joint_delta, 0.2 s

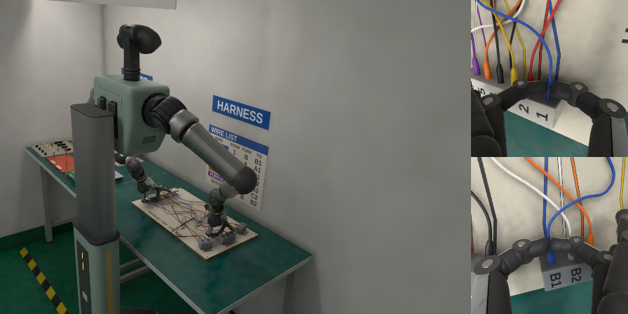R joints 34 57 -85 109 -34 -39 117, 365 -219 32, 21 14 -97, 98 -4 20, 0, tips 0 -8 130, 23 82 144, 0 7 132, -23 85 143. L joints 6 63 -78 116 10 -43 77, 311 235 33, 43 -15 -89, -90 -1 -43, 1, tips 0 10 130, 23 -92 137, 0 -9 132, -23 -93 137. Torso joints 927. Base. Camera -667 -1315 977, 67 66 -34, 72 -68 9

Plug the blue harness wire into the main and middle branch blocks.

R499513499497502497494500t500517487i500500500m500475479r500504497 L500506501497496499502499t500491494i500501500m500515490r500502501 B500500500
